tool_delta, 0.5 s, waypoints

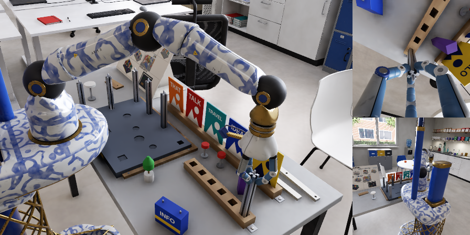R 209 573 614, 0 100 0, 84 0 55, 14, tips 0 -12 145, 16 7 145, -15 7 145. Base. Camera 735, 1 54 84, 100 -2 0

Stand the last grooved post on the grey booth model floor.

R501500473500500500493t500516490i471489481m529486479 B500500500
